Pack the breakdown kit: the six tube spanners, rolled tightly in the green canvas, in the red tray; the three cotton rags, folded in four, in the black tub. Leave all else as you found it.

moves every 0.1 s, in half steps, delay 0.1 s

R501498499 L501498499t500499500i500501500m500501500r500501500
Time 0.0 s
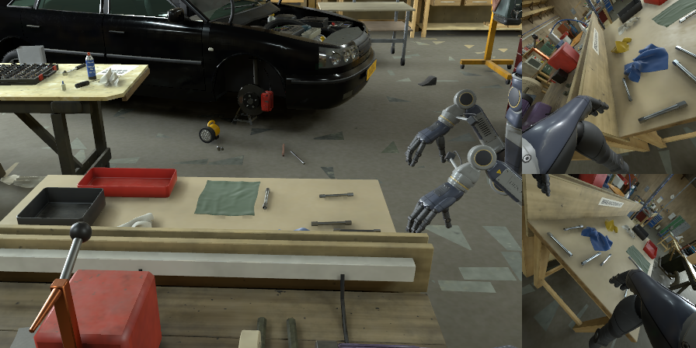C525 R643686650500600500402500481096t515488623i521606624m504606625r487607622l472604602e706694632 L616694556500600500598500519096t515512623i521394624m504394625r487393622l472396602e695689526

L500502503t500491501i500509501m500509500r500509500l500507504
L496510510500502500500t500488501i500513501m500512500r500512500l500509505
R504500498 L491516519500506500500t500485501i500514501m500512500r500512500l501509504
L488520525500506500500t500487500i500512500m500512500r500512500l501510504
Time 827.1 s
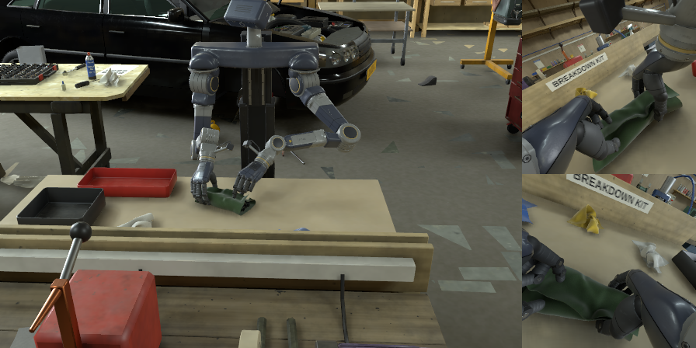C525 R452733676522597488454499411049t515514624i521578625m504578625r487572622l472574609e434723772 L478727672463591483546534582015t515474625i515432626m506456576r490460566l478461559e585692724

L497494494511500494500t500495500i500507500
L496494496517500491500t500495500i500507500
L495492493519500488500t500496500i501507500
L495490493519500488500t500495500i501508500e483442454
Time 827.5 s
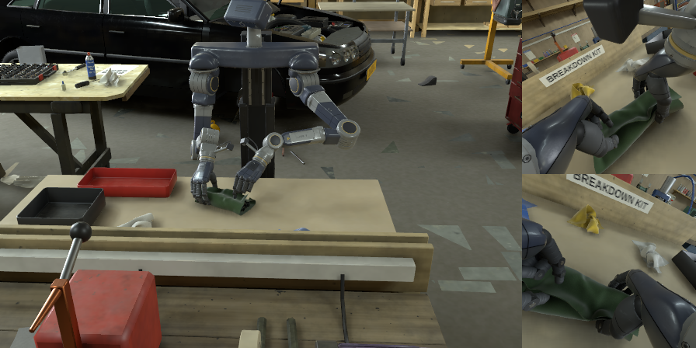C525 R452733676522597488454499411049t515514624i521578625m504578625r487572622l472574609e434723772 L477726670469595494547521586005t515468625i516440626m506456575r490460566l478461559e582683716

L496490496518500489500t500495500i501507500
L497488497514500494500t500495500i501508499
L497488497508500497500t500495500i501508498
L499490499501500499500t500495500i501506498
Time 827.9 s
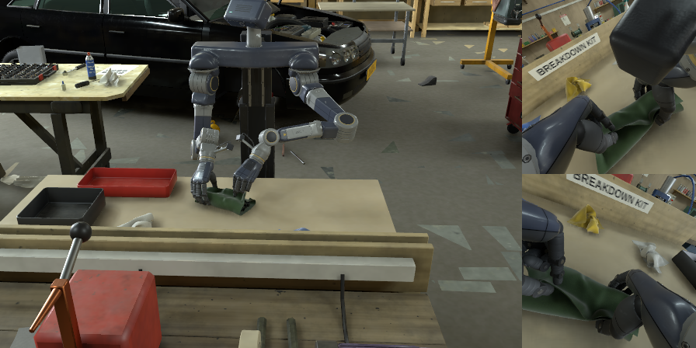C525 R452733676522597488454500411049t515514624i521578625m504578625r487572622l472574609e434723772 L476724670474597504548509587000t515463625i517448626m506456575r490460566l478461559e579675710

L500494500497500500500t500494500
Lt500492499
L500498503499500501500t501490497i501506498r500500499
Lt502478491i503520492m500500497r500500497l501499498
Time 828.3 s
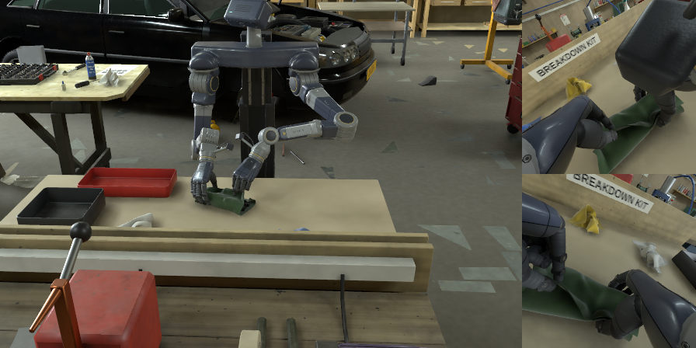C525 R452733676522597488454499411049t515514624i521578625m504578625r487572622l472574609e434723772 L476723669474597503548511587000t515461626i517447626m506456575r490460566l478461559e579675710

Lt504467483i506532483
Lt505463480i507536479m500500497r500500497l501499497
Lt505463480m500500497r500500497
Lm500500497r500500497l500500498
Lm500500497r500500497l500500498
Lm500500497r500500497l500500498
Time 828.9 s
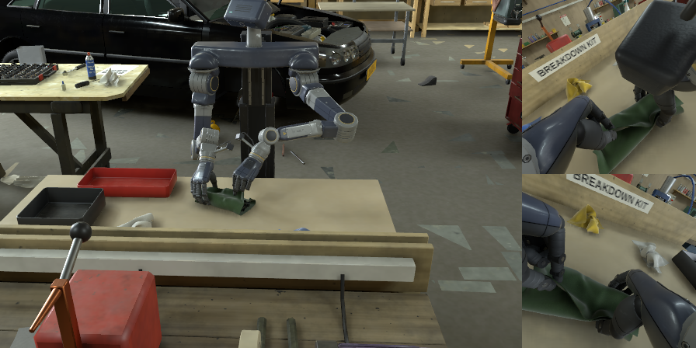C525 R452733676522597488454499411049t515514624i521578625m504578625r487572622l472574609e434723772 L476723669474596503548511587000t514460625i517449626m506456569r490460561l479460555e579675710

L502500504499502504500m500500497r500499497l500499498
L505498507496502510500m500500497r500499497l500499498
L509498511494502516500m501500497l500499498
L508496512492502517500m501500497r500499498l500499498
